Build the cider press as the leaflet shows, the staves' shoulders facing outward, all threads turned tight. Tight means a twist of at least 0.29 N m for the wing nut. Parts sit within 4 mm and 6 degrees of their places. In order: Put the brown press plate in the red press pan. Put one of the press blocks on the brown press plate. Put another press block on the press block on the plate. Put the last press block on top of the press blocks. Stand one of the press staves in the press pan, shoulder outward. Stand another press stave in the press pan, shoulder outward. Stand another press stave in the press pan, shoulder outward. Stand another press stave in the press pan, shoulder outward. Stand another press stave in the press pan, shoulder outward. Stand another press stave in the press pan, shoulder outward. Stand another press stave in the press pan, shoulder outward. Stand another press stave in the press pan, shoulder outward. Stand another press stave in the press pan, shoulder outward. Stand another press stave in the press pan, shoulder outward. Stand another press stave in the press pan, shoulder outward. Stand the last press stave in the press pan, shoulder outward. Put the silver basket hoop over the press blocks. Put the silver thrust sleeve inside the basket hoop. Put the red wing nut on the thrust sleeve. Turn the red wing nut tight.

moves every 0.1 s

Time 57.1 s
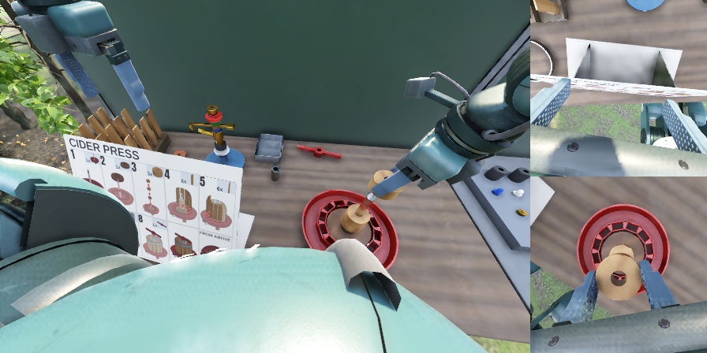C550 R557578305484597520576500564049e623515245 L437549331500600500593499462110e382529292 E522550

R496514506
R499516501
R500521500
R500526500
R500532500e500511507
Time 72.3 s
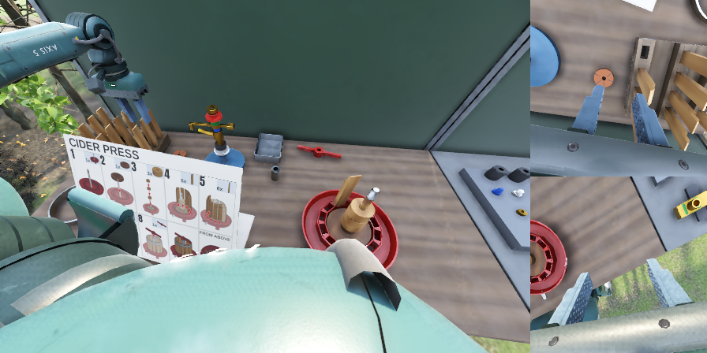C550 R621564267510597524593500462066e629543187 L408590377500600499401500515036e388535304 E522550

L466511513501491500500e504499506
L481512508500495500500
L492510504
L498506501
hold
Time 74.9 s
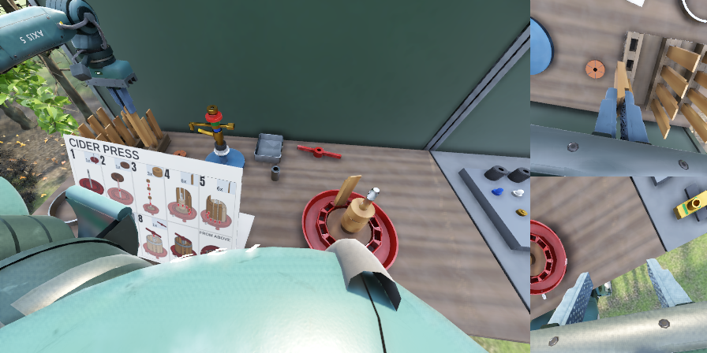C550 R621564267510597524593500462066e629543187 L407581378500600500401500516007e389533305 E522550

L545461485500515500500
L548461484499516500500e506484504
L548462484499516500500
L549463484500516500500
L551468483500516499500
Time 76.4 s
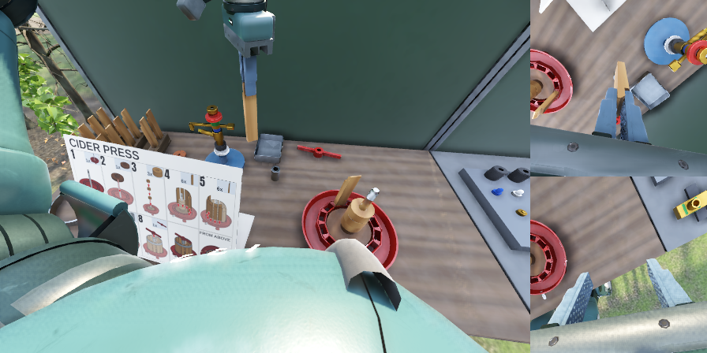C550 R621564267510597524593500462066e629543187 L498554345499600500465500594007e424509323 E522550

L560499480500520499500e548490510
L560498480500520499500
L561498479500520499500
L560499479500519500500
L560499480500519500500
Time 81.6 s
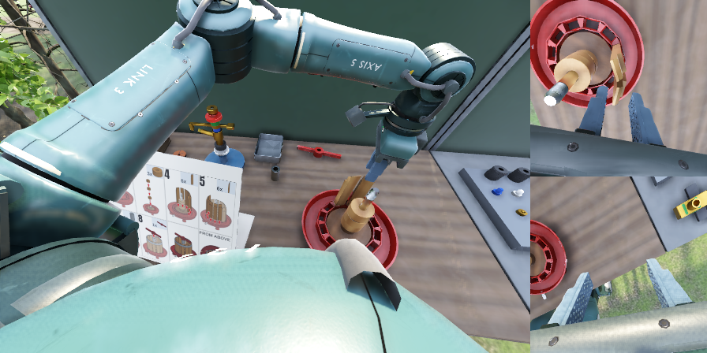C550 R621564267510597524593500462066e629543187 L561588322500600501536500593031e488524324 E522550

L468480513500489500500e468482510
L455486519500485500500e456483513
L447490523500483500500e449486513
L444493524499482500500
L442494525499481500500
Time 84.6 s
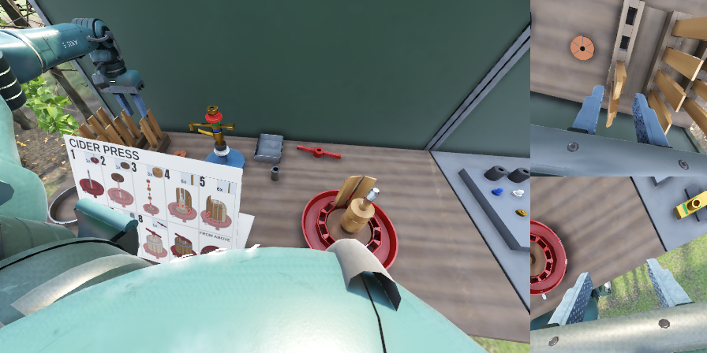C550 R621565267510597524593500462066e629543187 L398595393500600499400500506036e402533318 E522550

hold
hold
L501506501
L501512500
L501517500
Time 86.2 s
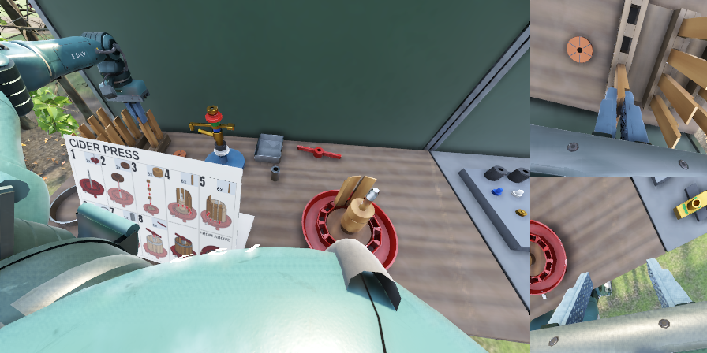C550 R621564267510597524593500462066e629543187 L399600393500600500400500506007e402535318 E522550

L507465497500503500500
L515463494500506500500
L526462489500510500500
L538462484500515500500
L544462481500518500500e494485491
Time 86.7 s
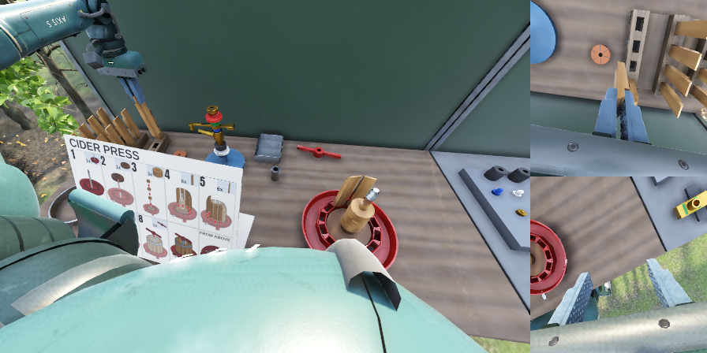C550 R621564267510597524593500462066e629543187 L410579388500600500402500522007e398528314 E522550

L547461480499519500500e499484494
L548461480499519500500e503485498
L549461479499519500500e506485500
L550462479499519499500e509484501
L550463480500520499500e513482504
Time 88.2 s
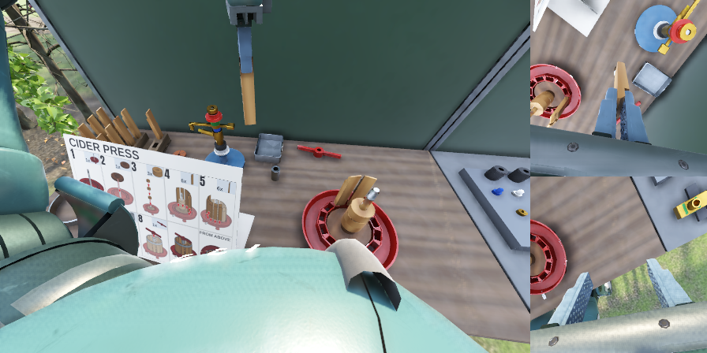C550 R621564267510597524593500462066e629543187 L497545349499600500487500599007e429504322 E522550

L559506475500523499500
L559506475500523499500
L559505475500524499500e550496503
L559505475500524500500e552497499
L560506474500524500500e555501496
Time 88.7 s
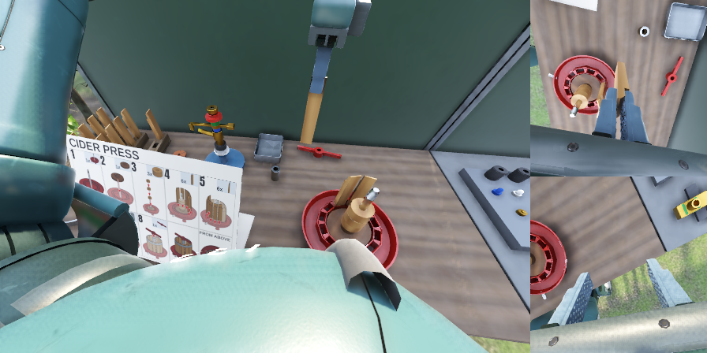C550 R621564267510597524593500462066e629543187 L529548335499600500532500595007e456502325 E522550

L559506475500523500500
L559505475500523499500
L558506475500523499500
L555510476500522500500
L548516479500520500500
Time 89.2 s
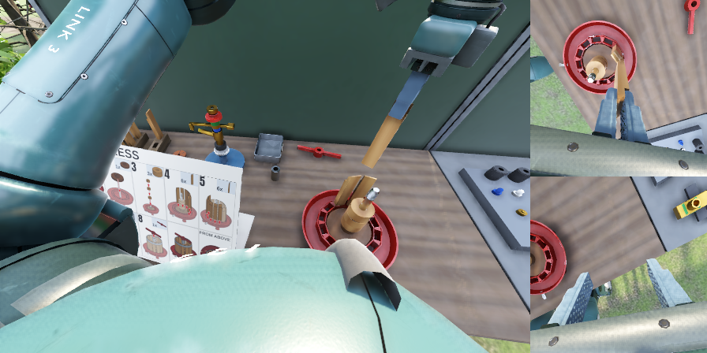C550 R621564267510597524593500462066e629543187 L561552321499600500570501572007e487507317 E522550

L534530485500514499500
L519544492501508499500
L506554497
L500557499e499521510
L498551500
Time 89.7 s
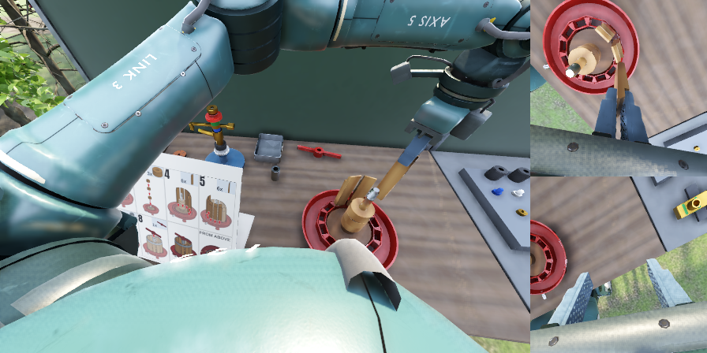C550 R621564267510597524593500462066e629543187 L571576316500600500579500561007e496519317 E522550

L498540499
L498525499
L499513499
L500505500
L500502500500501500500
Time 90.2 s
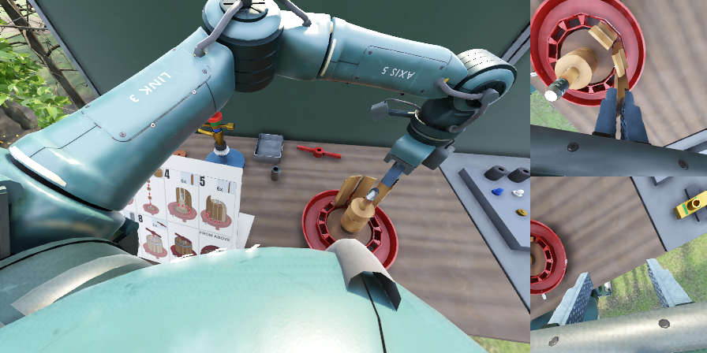C550 R621564267510597524593500462066e629543187 L570589315500600500579500561007e496525319 E522550

hold
hold
hold
L500500501
L500502501
L500504501
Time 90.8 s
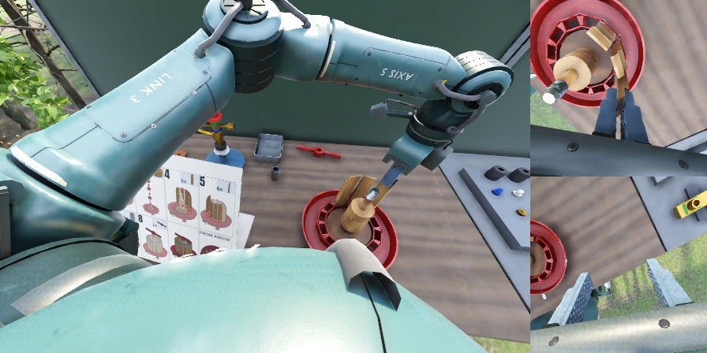C550 R621564267510597524593500462066e629543187 L570590316500600500580500561007e496525319 E522550

L500504500
L500505500
L500506500
L500506500
L500505500
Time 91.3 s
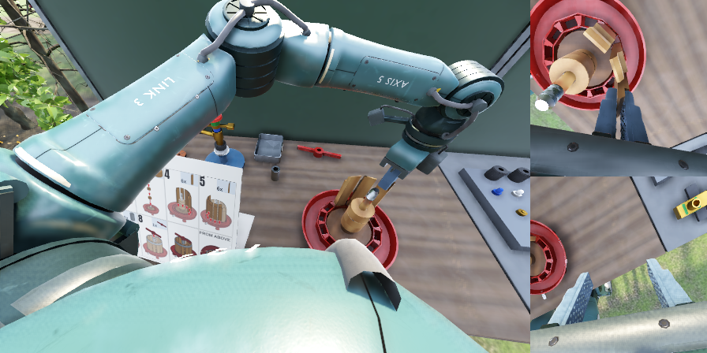C550 R621564267510597524593500462066e629543187 L570593316500600500580500561007e496526319 E522550

L500505500
L500506500
L500506500
L500505500
L500505500
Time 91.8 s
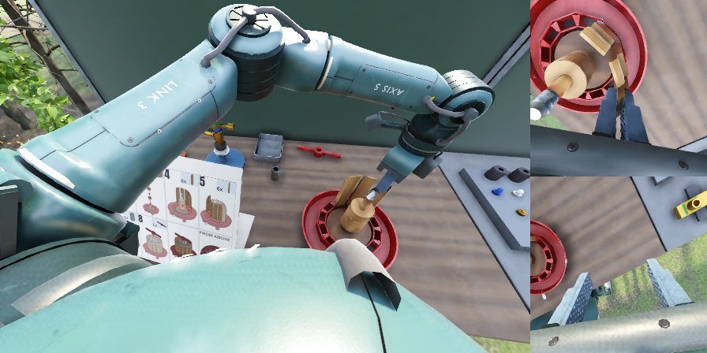C550 R621564267510597524593500462066e629543187 L570596316500600501580500561007e496528319 E522550

L500505500
L500504500500500500515
hold
hold
hold
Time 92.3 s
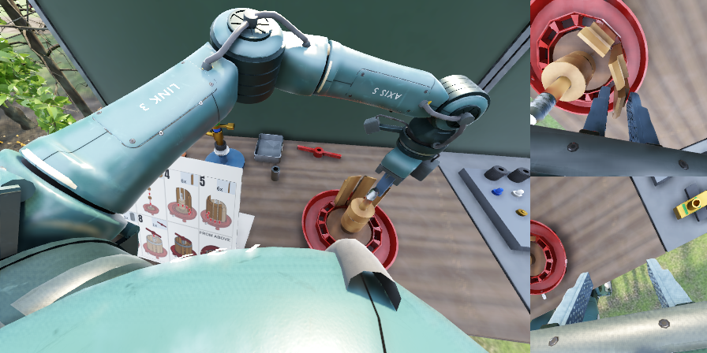C550 R621564267510597524593500462066e629543187 L570597316500600501580500561022e496529319 E522550

hold
hold
hold
hold
hold
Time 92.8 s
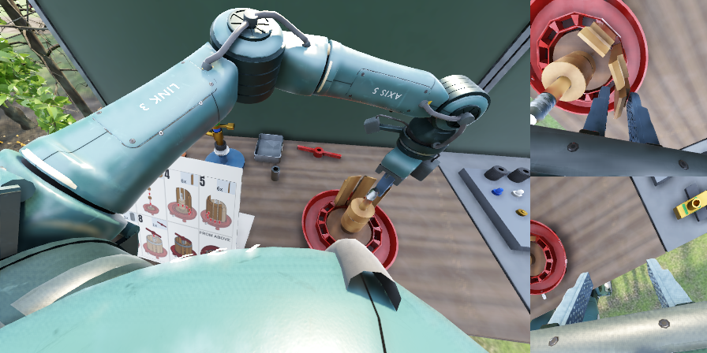C550 R621564267510597524593500462066e629543187 L570597316500600501580500561022e496529319 E522550

hold
hold
hold
hold
hold
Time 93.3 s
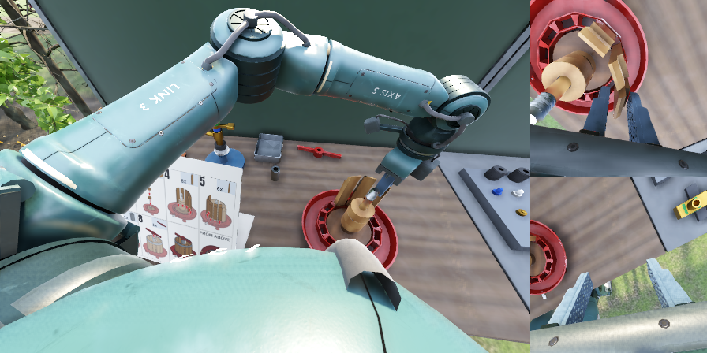C550 R621564267510597524593500462066e629543187 L570597316500600501580500561022e496529319 E522550

L500495500
L499488500500500500514
L497479501500499500500
L493473504500497500500
L481475510500492500500
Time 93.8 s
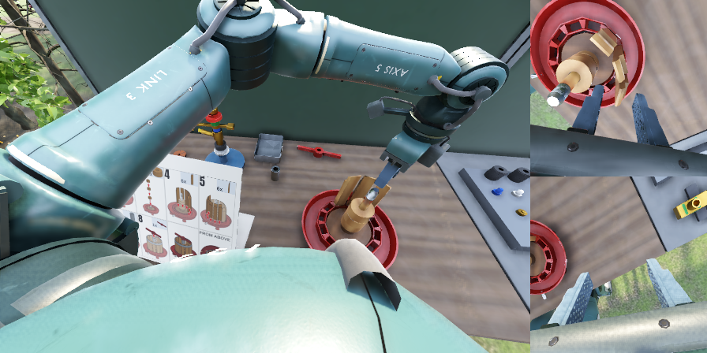C550 R621564267510597524593500462066e629543187 L568587317500600501577500563036e494524320 E522550

L467482517500487500500
L453488525500483500500
L445492528499480500500e446484518
L442494528499478500500e445486514
L440494527500478500500
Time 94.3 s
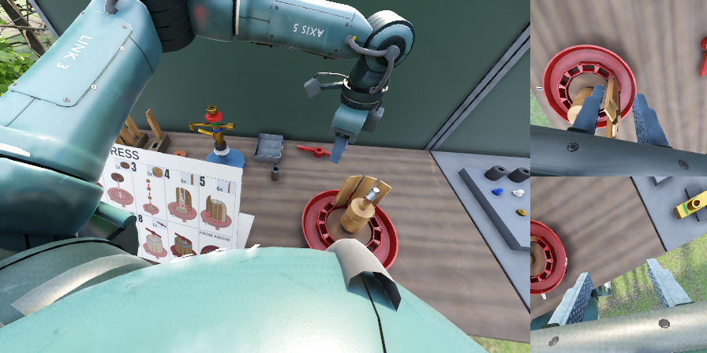C550 R621564267510597524593500462066e629543187 L540582331500600500550500587036e469516329 E522550

L441495526500478500500
L441495525500478501500
L440495524500478501500
L439494523500478501500
L439494522500478501500e448499489
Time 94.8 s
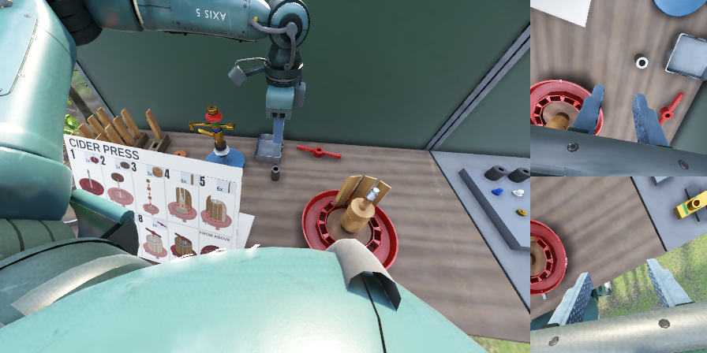C550 R621564267510597524593500462066e629543187 L507579345500600500510500599036e437515329 E522550

L439495521500478500500e449500485
L438495520500478500500
L439495519500478501500
L437495518500478501500
L438497517500478501500
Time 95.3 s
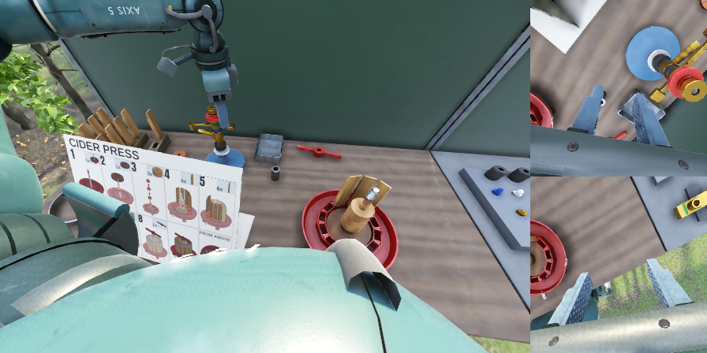C550 R621564267510597524593500462066e629543187 L473576356500600500468500595036e410518320 E522550

L437501516500478501500e464513477
L437505515500478500500e467515476
L438508513500478500500e470518476
L436510512500478501500e474521478
L436511511500478501500e478519479
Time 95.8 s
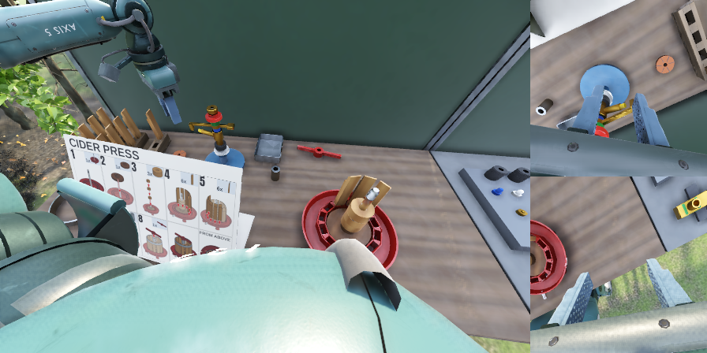C550 R621564267510597524593500462066e629543187 L438580363500600500432500573036e392528307 E522550

L436511511500478501500
L438510509500478501500
L436510508500478501500
L437510507500479500500
L436511506500479500500
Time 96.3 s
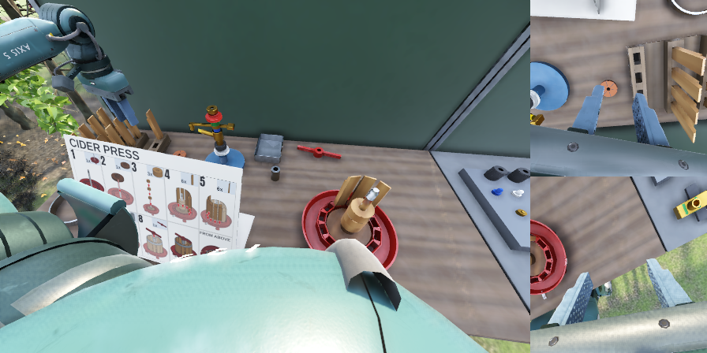C550 R621564267510597524593500462066e629543187 L403586368501600499408501539036e383537297 E522550

L436511505500478501500
L439511504500479501500
L449513503501483501500
L462515502501488501500
L477514502500493501500
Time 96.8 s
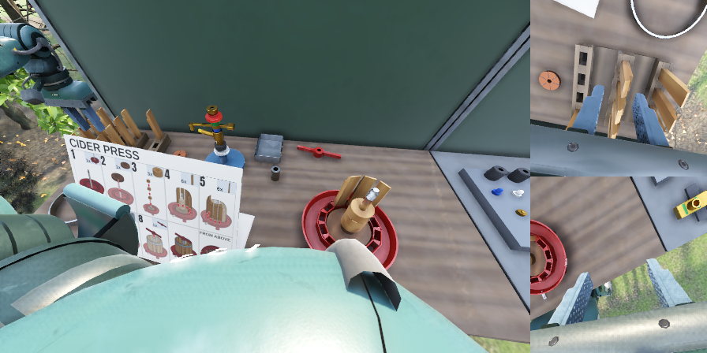C550 R621564267510597524593500462066e629543187 L376593370500600500400500508036e382540295 E522550

L491511502500497501500
L498506501
hold
hold
hold
L501506500
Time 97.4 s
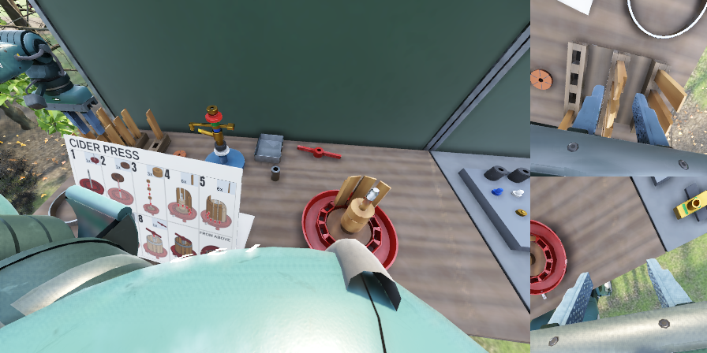C550 R621564267510597524593500462066e629543187 L375595370500600500400500506036e382540295 E522550

L500512500
L500517500
L500519501500500500484
L500517500
L500511500500500500470
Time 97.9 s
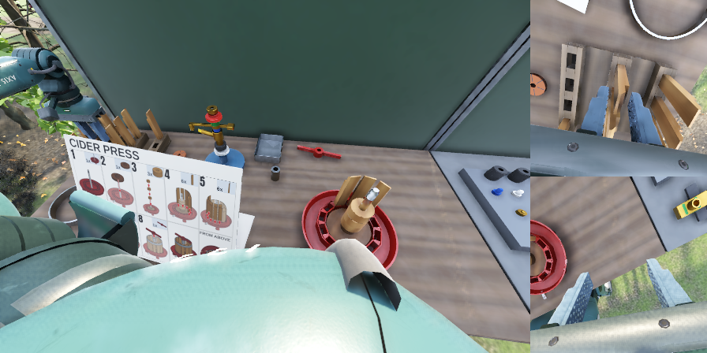C550 R621564267510597524593500462066e629543187 L375604370499600499400500506021e383541296 E522550

L500505500
hold
hold
hold
L500495500
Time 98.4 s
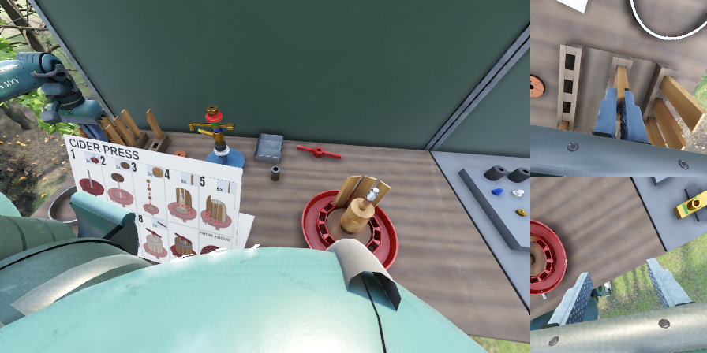C550 R621564267510597524593500462066e629543187 L375605370499600499400499506007e383541296 E522550

L500488500
L500478500
L501470500
L508468500500503500500
L519471499500507500500
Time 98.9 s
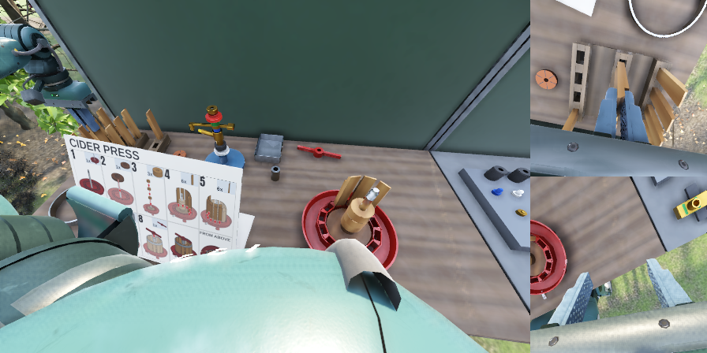C550 R621564267510597524593500462066e629543187 L377591370500600500400500510007e382540295 E522550

L535477498500514500500
L549482496500520500500
L558486495500523499500
L561488494500524499500
L563488493499525499500
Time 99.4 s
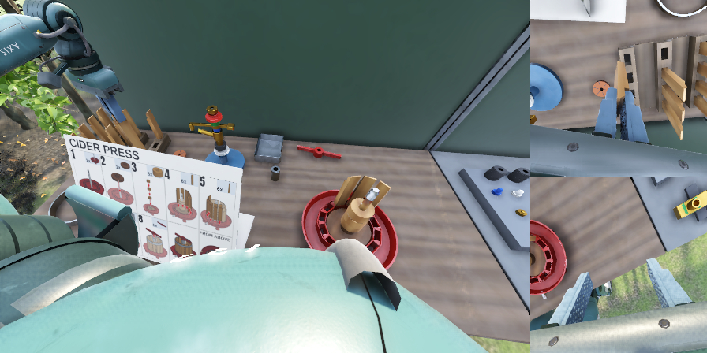C550 R621564267510597524593500462066e629543187 L406582367499600501412499548007e382539295 E522550

L563488492499525499500
L563489491500525500500
L563489490500525500500e513484517
L563488489499525499500e516480519
L562487488499525499500
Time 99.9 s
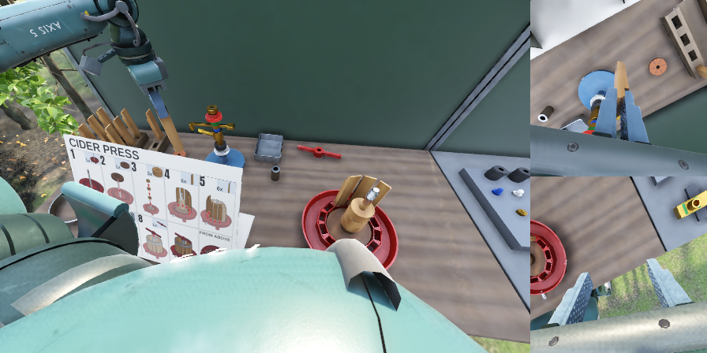C550 R621564267510597524593500462066e629543187 L440575361499600500444500583007e389531304 E522550

L562489487500526499500
L561489486500526499500
L561488485500525500500
L562488484500525500500e535479524
L561488484499525499500e538479522
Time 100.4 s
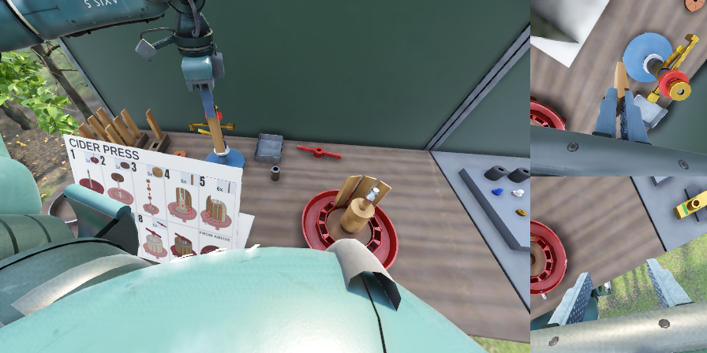C550 R621564267510597524593500462066e629543187 L474569352499600500490500599007e405522317 E522550

L560487483500525499500e541482520
L559488482500525500500e543485518
L560488480500526500500e547485516
L560488479500525499500e550487514
L559488479500525499500e550489510
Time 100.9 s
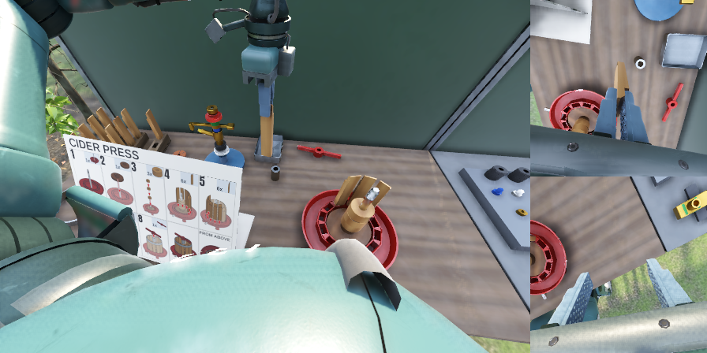C550 R621564267510597524593500462066e629543187 L507562341500600500537500593007e430513327 E522550

L559488477500525500500e553490507
L558488477500525500500e554492503
L558488476500525499500e554494499
L557489475500525499500e555495494
L557489474500525500500e556496490
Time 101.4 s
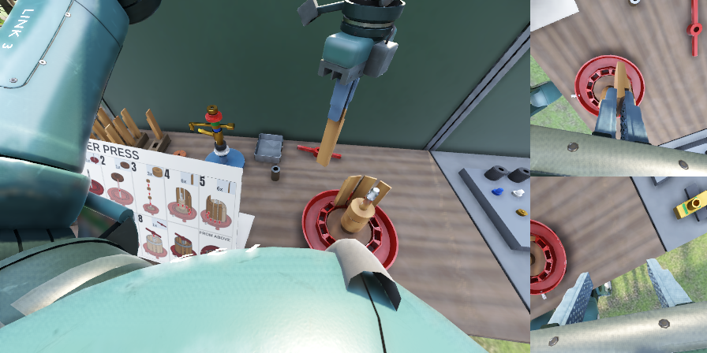C550 R621564267510597524593500462066e629543187 L539556327500600500576500565007e460508327 E522550

L556490473500525500500e556499486
L556493472500525500500e556501481
L556496471500525500500
L552501473500523499500
L545509476500520499500
